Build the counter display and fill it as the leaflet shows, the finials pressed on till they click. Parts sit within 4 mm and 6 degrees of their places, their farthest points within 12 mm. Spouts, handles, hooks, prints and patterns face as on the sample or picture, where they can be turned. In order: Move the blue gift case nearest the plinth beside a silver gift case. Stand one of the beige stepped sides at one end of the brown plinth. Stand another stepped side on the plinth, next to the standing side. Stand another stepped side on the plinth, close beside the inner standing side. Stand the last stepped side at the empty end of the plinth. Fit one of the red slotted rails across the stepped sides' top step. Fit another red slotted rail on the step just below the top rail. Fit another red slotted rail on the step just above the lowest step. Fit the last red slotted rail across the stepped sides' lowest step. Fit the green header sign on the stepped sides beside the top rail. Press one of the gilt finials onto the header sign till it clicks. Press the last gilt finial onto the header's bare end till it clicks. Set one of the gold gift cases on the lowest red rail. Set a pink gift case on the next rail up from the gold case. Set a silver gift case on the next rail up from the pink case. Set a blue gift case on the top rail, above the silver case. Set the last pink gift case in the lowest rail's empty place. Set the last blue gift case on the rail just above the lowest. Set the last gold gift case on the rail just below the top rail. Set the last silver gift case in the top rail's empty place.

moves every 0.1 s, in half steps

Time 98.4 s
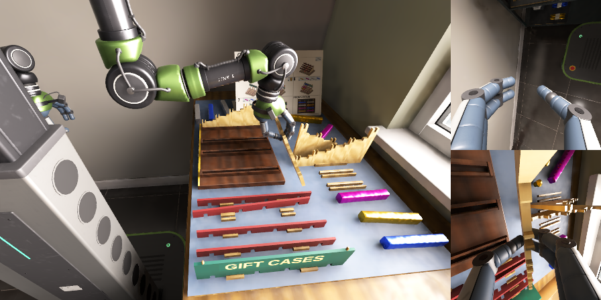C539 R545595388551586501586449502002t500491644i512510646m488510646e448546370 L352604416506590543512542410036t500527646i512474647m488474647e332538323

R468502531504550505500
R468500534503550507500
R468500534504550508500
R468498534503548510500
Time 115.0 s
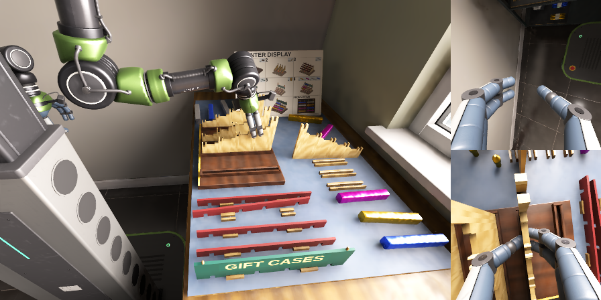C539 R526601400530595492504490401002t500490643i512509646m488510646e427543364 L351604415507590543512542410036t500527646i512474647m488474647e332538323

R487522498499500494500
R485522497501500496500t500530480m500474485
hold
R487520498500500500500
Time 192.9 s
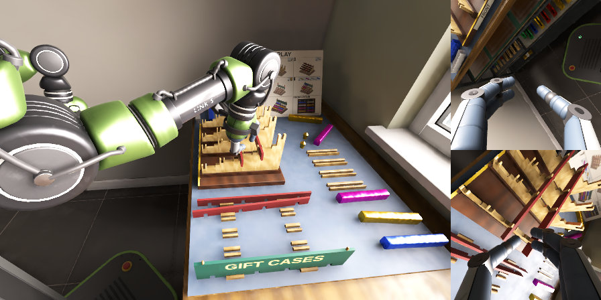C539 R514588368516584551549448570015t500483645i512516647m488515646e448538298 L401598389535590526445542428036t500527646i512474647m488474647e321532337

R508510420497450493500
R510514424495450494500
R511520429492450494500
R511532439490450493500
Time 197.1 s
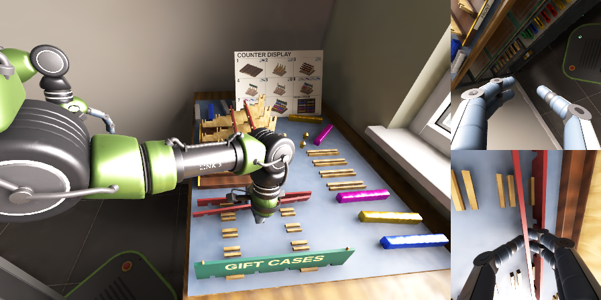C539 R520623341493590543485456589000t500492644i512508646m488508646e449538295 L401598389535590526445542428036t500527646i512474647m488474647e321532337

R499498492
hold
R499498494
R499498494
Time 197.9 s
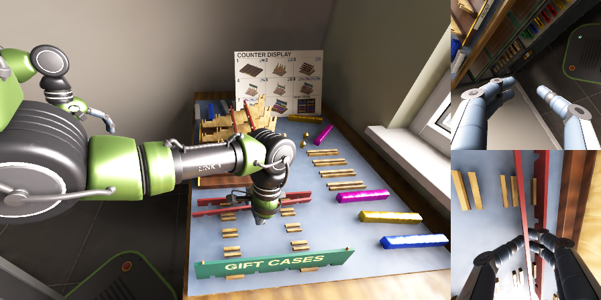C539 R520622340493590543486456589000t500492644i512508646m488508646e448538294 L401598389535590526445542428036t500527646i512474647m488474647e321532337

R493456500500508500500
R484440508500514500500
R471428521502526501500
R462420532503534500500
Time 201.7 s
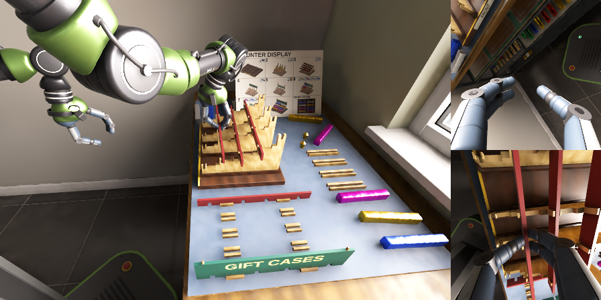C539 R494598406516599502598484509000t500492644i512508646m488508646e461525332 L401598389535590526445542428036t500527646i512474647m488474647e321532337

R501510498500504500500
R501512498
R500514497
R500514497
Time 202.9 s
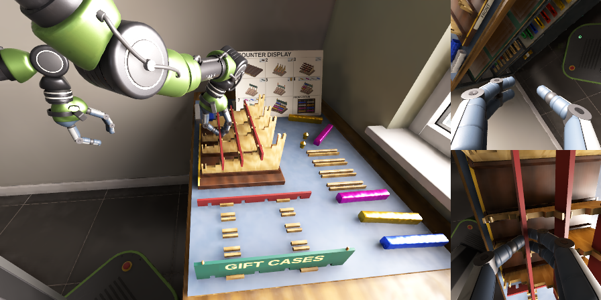C539 R494605406516599501598484507000t500492644i512508646m488508645e462524334 L401598389535590526445542428036t500527646i512474647m488474647e321532337

R500514497
R500514497
R500516497
R500516497
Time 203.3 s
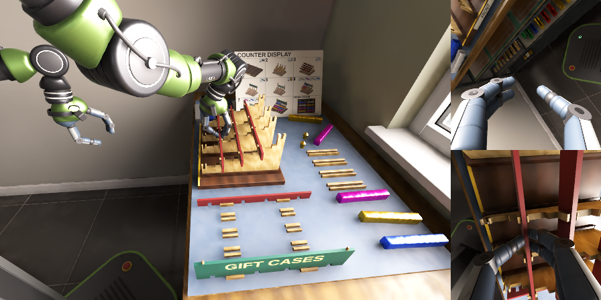C539 R494607406516599501598484507000t500492644i512508646m488508645e462523334 L401598389535590526445542428036t500527646i512474647m488474647e321532337

R500514497
R500516497
R501518498
hold
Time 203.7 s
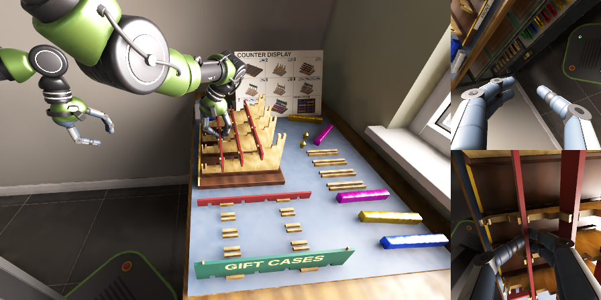C539 R494608406516599502598484507000t500492644i512508646m488508645e463522335 L400598388535590526445542428036t500527646i512474647m488474647e321532337

Rt500531480i500473485m500475487
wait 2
R501510498500500503500
R500504497502500504500t500524486i500479489m500481490
Rt500508496i500492497m500493497
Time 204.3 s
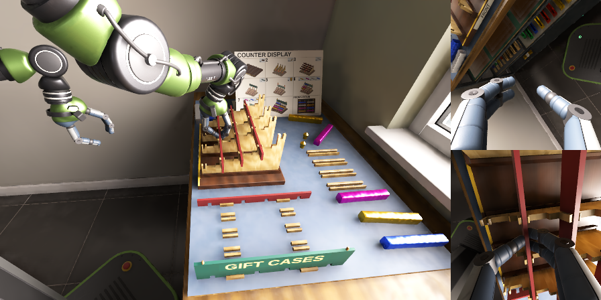C539 R494608406515599502599485507000t500492643i512508646m488509646e463522335 L400598388535590526445542428036t500527646i512474647m488474647e321532337

Rt500499500i500501500m500501500
Rt500498500i500502500m500502500
Rt500497500i500503500m500503500
Rt500497500i500503500m500503500
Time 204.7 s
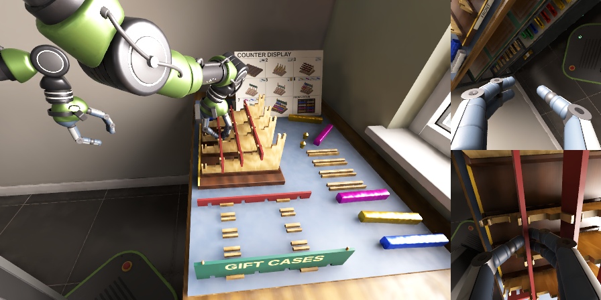C539 R494609406514599502599486507005t500489644i512511647m488511646e463523335 L401598389535590526445542428036t500527646i512474647m488474647e321532337

R500498497
Rt500498500
R500496497i500503500m500501500
R500486497t500498501m500502500
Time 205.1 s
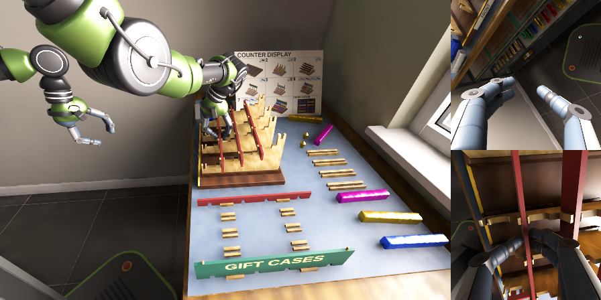C539 R494608406514599502599486507010t500486644i512514647m488514646e463523335 L401598389535590526445542428036t500527646i512474647m488474647e321532337

R500474497500502500500t500497502
R503458490500506500500
R507448480499514502500i500501500
R513442460499524502500t500499500
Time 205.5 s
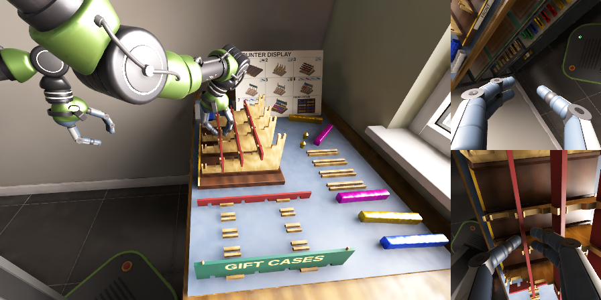C539 R495602404514599502599486503015t500484646i512516647m488515646e462525332 L401598389535590526445542428036t500527646i512474647m488474647e321532337

R521446443500536503500m500501501
R527450431500544503500
R530456423500548503500t500499500
R534462421500550503500
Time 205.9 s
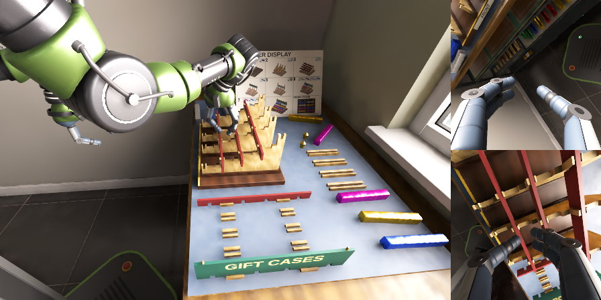C539 R500594393512599499597488479016t500483645i512516647m488516647e460530322 L401598389535590526445542428036t500527646i512474647m488474647e321532337

R535468419500550503500
R535474419500550503500
R535478419500550503500
R536484418500550503500
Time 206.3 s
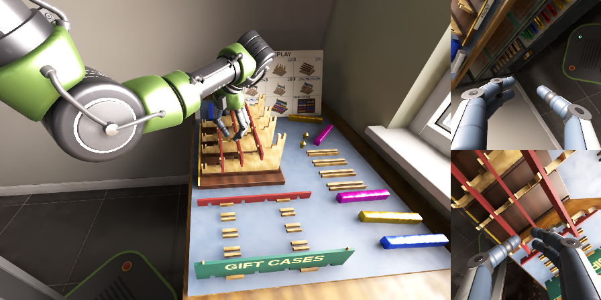C539 R506590380510599496588490453017t500482645i512516647m488516647e457534312 L401598389535590526445542428036t500527646i512474647m488474647e321532337

R536488418500550503500
R538492419500550503500
R537498421500550503500
R535506419499550502500
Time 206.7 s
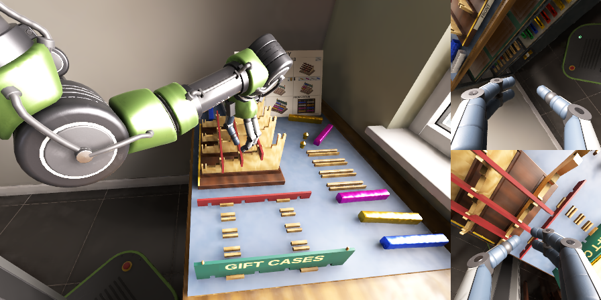C539 R512589368506600494571491430017t500482645i512516647m488516647e455536304 L401598389535590526445542428036t500527646i512474647m488474647e321532337

R534514421500552500500
R531522422502552501500
R530530423502550501500
R529540425502550501500
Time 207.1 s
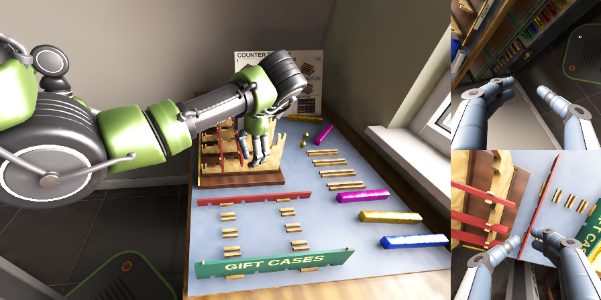C539 R518593355504600494548493413017t500482645i512516647m488516647e451538298 L401598389535590526445542428036t500527646i512474647m488474647e321532337

R527550428502550501500
R525558430501550498500
R522564435501548498500
R517564446501540498500
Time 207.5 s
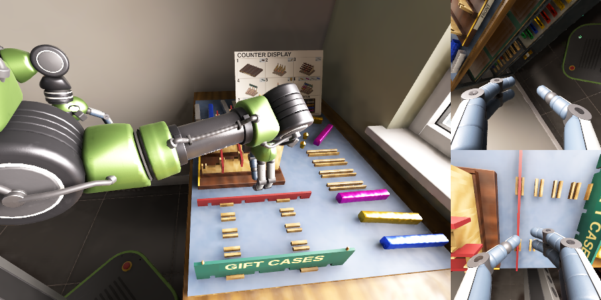C539 R522602344501600494523494403017t500482645i512516647m488516647e448538294 L401598389535590526445542428036t500527646i512474647m488474647e321532337

R512562459500532500500
R505552479500522500500
R503540495
R500524503
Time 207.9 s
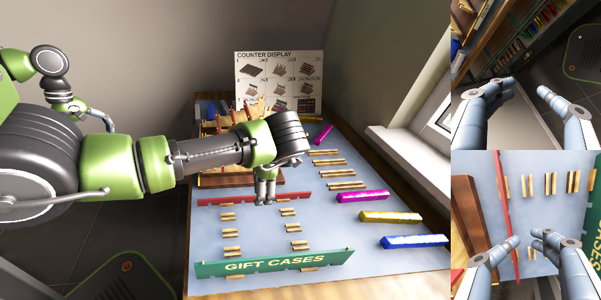C539 R523611341500600494511494401017t500482645i512516647m488516647e447539293 L401598389535590526445542428036t500527646i512474647m488474647e321532337

hold
hold
hold
hold
R496504509
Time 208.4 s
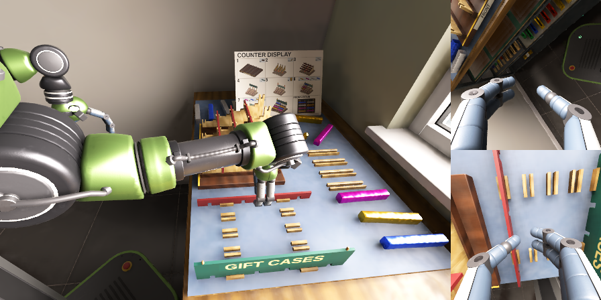C539 R523612341500600494511494401017t500482645i512516647m488516647e447538293 L401598389535590526445542428036t500527646i512474647m488474647e321532337

R495510521
R494522535
R494532543
R496542537500500497500
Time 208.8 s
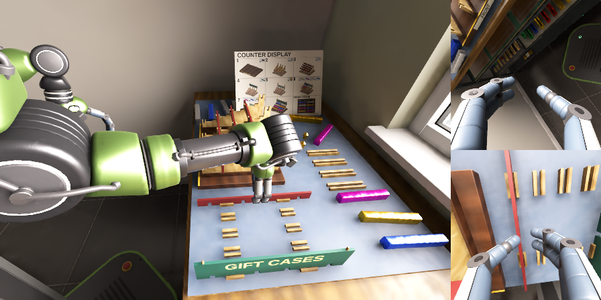C539 R523616347500600493511493401017t500482645i512516647m488516647e449538295 L401598389535590526445542428036t500527646i512474647m488474647e321532337

R496548527
R496546512
R497538505
R497524500
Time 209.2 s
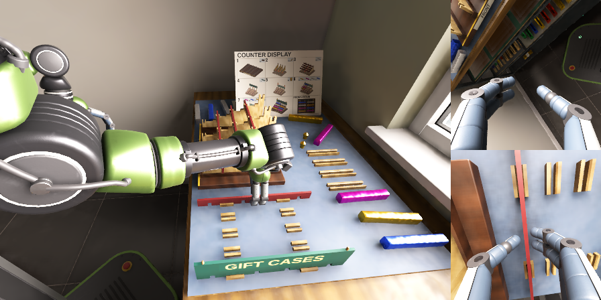C539 R522623349501600493511493401017t500482645i512516647m488516647e452538297 L401598389535590526445542428036t500527646i512474647m488474647e321532337

hold
hold
Rt500504500i500495500m500495500
Rt500505500i500494500m500494500
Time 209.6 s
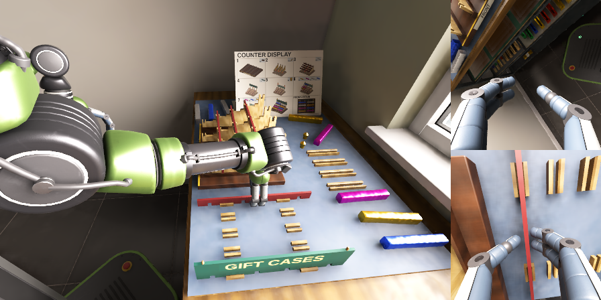C539 R522624349501600493511493401015t500483645i512515647m488516647e452538297 L401598389535590526445542428036t500527646i512474647m488474647e321532337

Rt500505500m500494500
Rt500505500i500494500m500494500
Rt500505500i500494500m500494500
Rt500505500i500499499m500499499
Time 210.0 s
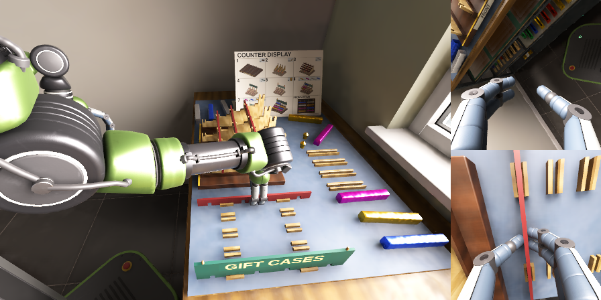C539 R522624349501600493511493401003t500489646i512509648m488509648e452538297 L401598389535590526445542428036t500527646i512474647m488474647e321532337

Rt500506497i500494497m500493497
Rt500519489i500483491m500483491
Rt500529481i500474486m500474486
Rt500531478i500472484m500471483
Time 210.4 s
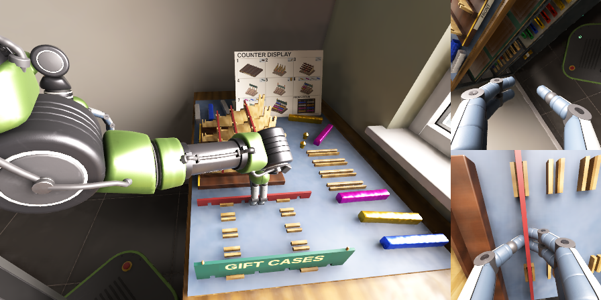C539 R522624349501600493511493401000t500492644i512509646m488509647e452538297 L401598389535590526445542428036t500527646i512474647m488474647e321532337

R498496499t500530479
R498486499t500529480i500472484
R498474499
R498452499500496500500
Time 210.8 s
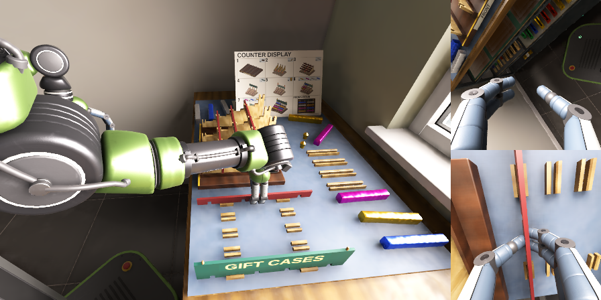C539 R522622349501600493511493401000t500493644i512509646m488509647e451538297 L401598389535590526445542428036t500527646i512474647m488474647e321532337

R498428496500490497500
R497402493500482493500
R494382491500476490500
R489368492501468488500
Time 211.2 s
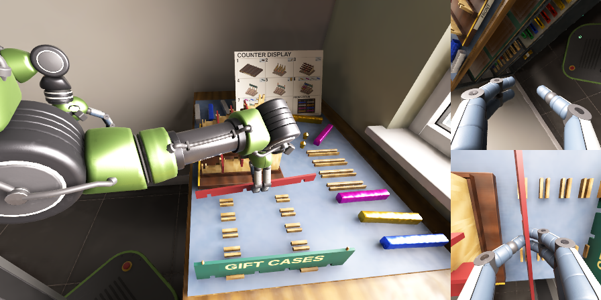C539 R522606349506600494520493402000t500493644i512509646m488509647e447538294 L401598389535590526445542428036t500527646i512474647m488474647e321532337

R484362498501462488500
R476368510501456488500
R471380521500454490500
R464400531501452491500
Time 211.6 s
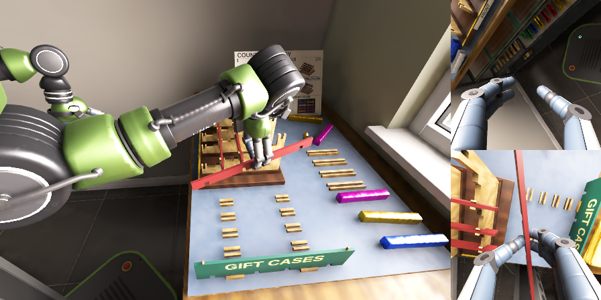C539 R519586350514599497542491410000t500493644i512509646m488509647e444539293 L401598389535590526445542428036t500527646i512474647m488474647e321532337

R459418540500450493500
R455442549500450497500
R452462557497450498500
R449482564497450500500
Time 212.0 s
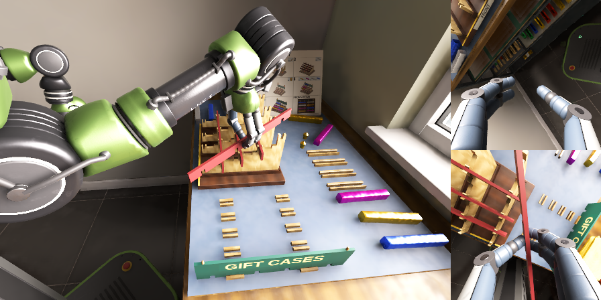C539 R512576358517599501565489425000t500493644i512509646m488509647e445539295 L401598389535590526445542428036t500527646i512474647m488474647e321532337

R447496571496450499500
R444512575494452501500
R443522577494452501500
R440530580493452503500
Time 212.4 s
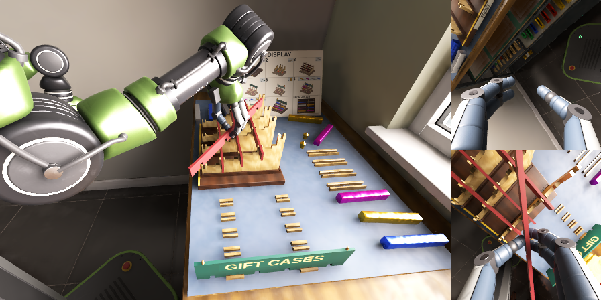C539 R503578371517599502583487446000t500493644i512509646m488509647e448538300 L401598389535590526445542428036t500527646i512474647m488474647e321532337

R441538583493450503500t500528481
R440544585493450503500
R440548585493450500500
R439552586493452500500
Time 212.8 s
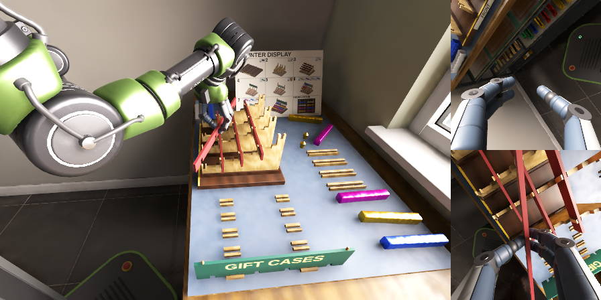C539 R493586385515599502595486472000t500492644i512509646m488509647e451536308 L401598389535590526445542428036t500527646i512474647m488474647e321532337

R439556586493452500500
R441558586493452500500
R445560581494456498500
R451558568496462499500
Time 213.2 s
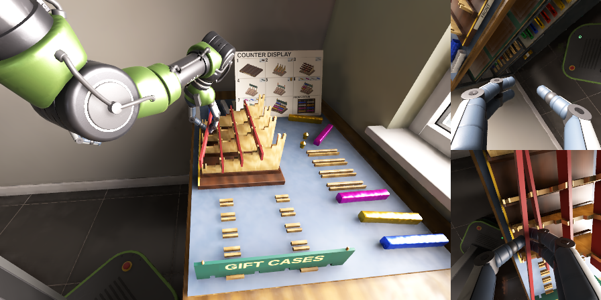C539 R484596399516599501599484498000t500492644i512509646m488508647e453533319 L401598389535590526445542428036t500527646i512474647m488474647e321532337

R460556553497470498500
R475548531498480499500
R488540516
R495526504
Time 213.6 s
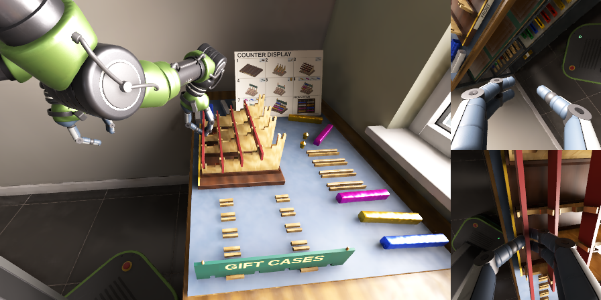C539 R480604404516599502598484509000t500492644i512509646m488508647e453529327 L401598389535590526445542428036t500527646i512474647m488474647e321532337

hold
hold
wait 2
R500500497
R500504497
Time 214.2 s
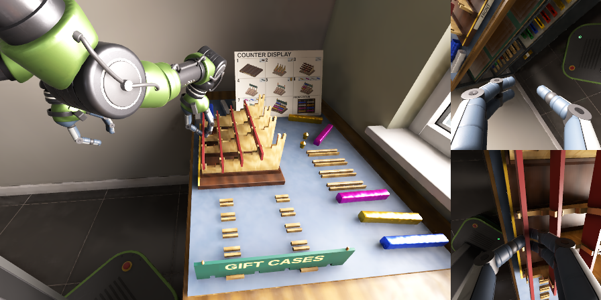C539 R480605404516599502598484509000t500492644i512509646m488508647e454529328 L401598389535590526445542428036t500527646i512474647m488474647e321532337

R500510497t500528482i500471483
R501512498499500502500
R501514498
R501514498
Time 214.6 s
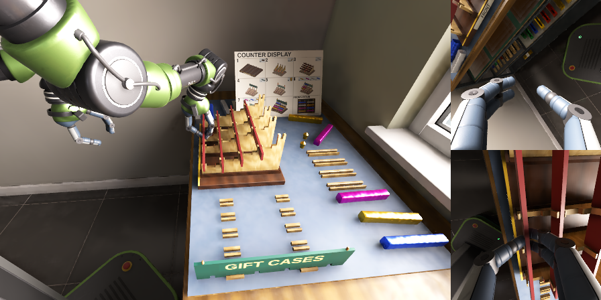C539 R480607404516599501598484509000t500492644i512509646m488508647e454528328 L401598389535590526445542428036t500527646i512474647m488474647e321532337

R500514497
R498514499
R498514499
R498514499m500470482
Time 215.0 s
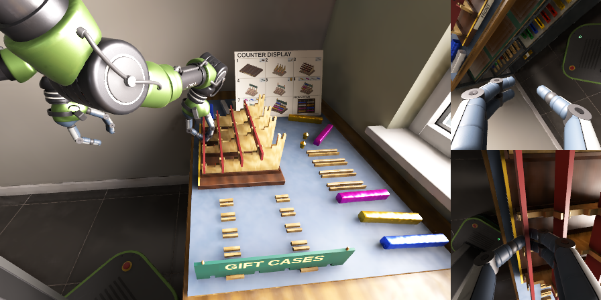C539 R480609404515599501598485509000t500492644i512509646m488509647e455528329 L401598389535590526445542428036t500527646i512474647m488474647e321532337

R498514499
R498516499
R498516499
R498516499
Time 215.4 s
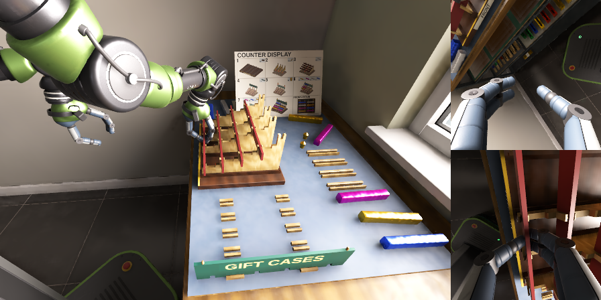C539 R480611404515599501598485509000t500492644i512508646m488509647e455527330 L401598389535590526445542428036t500527646i512474647m488474647e321532337

R500518497
R500520497
R501516498
R498514499
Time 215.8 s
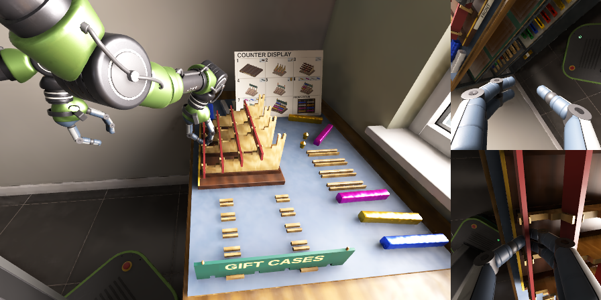C539 R480614404515599501598485509000t500492644i512508646m488508647e455527331 L401598389535590526445542428036t500527646i512474647m488474647e321532337

R498514499
R498516499
R501518498t500527483
R501518498500500500500
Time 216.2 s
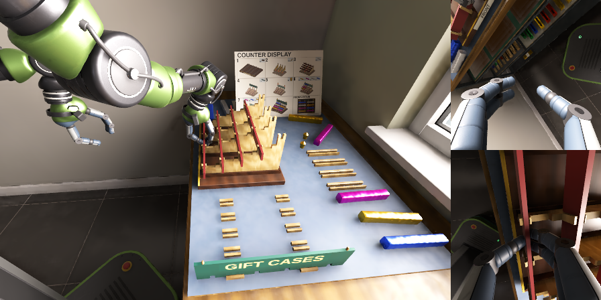C539 R480615404515599502598484509000t500493643i512509646m488509646e456526332 L400598388535590526445542428036t500527646i512474647m488474647e321532337

Rt500529480i500472484m500472484
hold
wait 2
R500510497499500504500
R500504497501500508500t500522487i500478489m500478489
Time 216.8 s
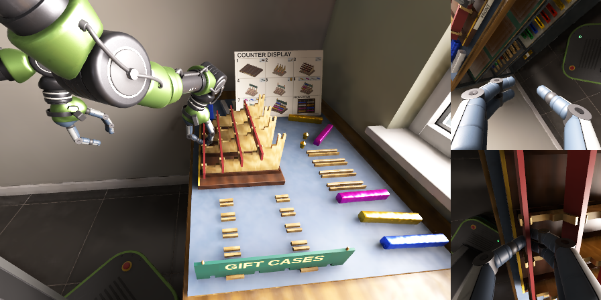C539 R480615404515599502598484509000t500493642i512509646m488509646e456526332 L400598388535590526445542428036t500527646i512474647m488474647e321532337

Rt500508496i500492497m500492497
Rt500499500i500501500m500501500
R498504499500500503500t500498500i500502500m500502500
Rt500497500i500502500m500502500
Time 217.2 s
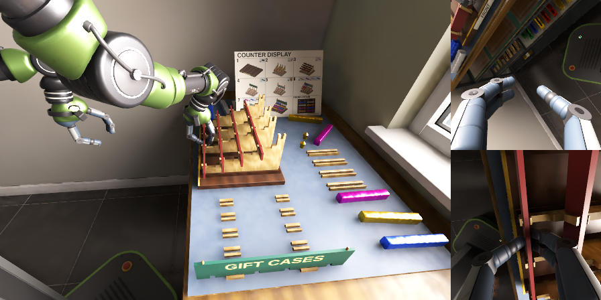C539 R480616404512599502599488509003t500491643i512511647m488511647e456526332 L401598389535590526445542428036t500527646i512474647m488474647e321532337

Rt500497500i500503500m500503500
hold
Rt500498501i500503500m500504500
R500496497t500497502
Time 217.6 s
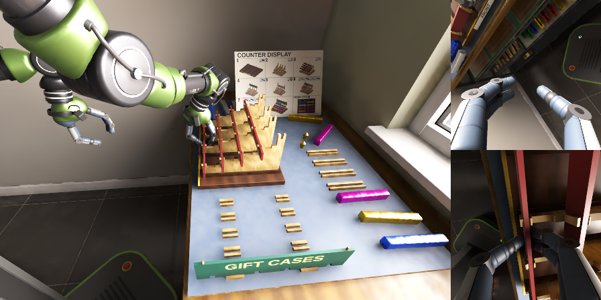C539 R480616404512599502599488509010t500488643i512514647m488515647e456526332 L401598389535590526445542428036t500527646i512474647m488474647e321532337

R500488497t500496502i500502500
R501476496500502500500
R502460487502506501500t500497501
R506446475502512501500
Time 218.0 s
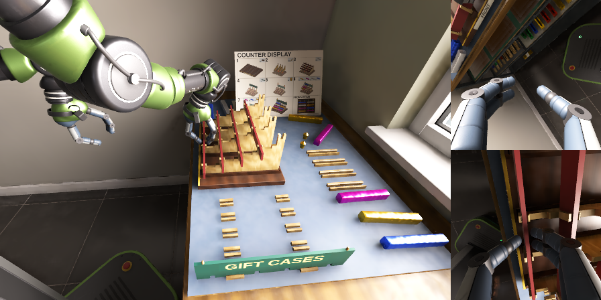C539 R480612404512599503599488507015t500484645i512516647m488516647e456527330 L401598389535590526445542428036t500527646i512474647m488474647e321532337

R510438451506522502500
R517436431510530500500
R523442413513538499500
R530448403516544499500t500498501i500502500m500501500
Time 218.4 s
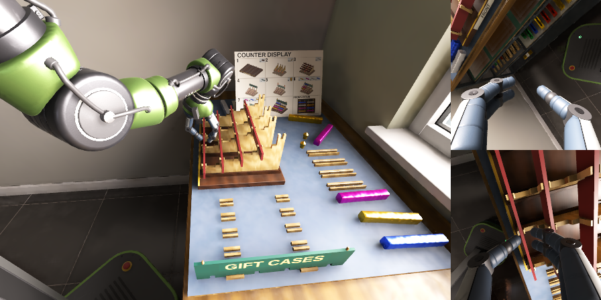C539 R482603395512599505599489493016t500483645i512516647m488516647e452534316 L401598389535590526445542428036t500527646i512474647m488474647e321532337

R535456400516546499500
R539464397516548499500t500499500
R541474397514548498500
R546480398515548496500
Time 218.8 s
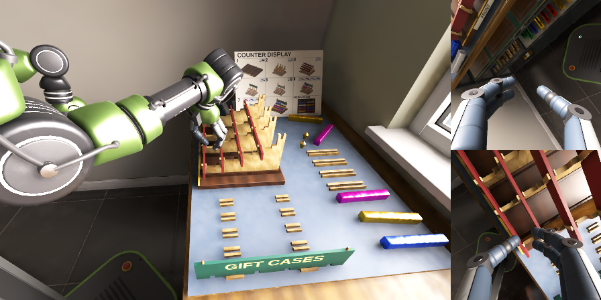C539 R490596377515598511593490464018t500482645i512518647m488517647e445538299 L401598389535590526445542428036t500527646i512474647m488474647e321532337

R546486398513546495500
R547490399515546493500
R547494399513546492500
R547498399513548492500
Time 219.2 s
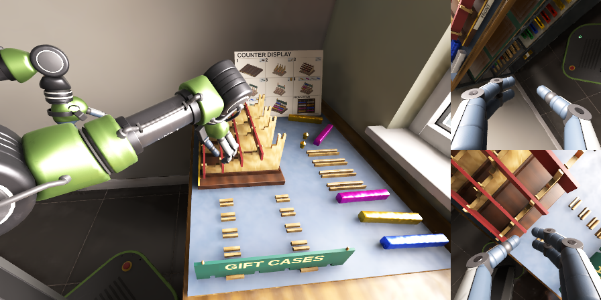C539 R498595361521597515580492440018t500482645i512518647m488517647e436539288 L401598389535590526445542428036t500527646i512474647m488474647e321532337

R549500400513548489500
R549502400511548488500
R549504400511546488500
R549506400509546487500
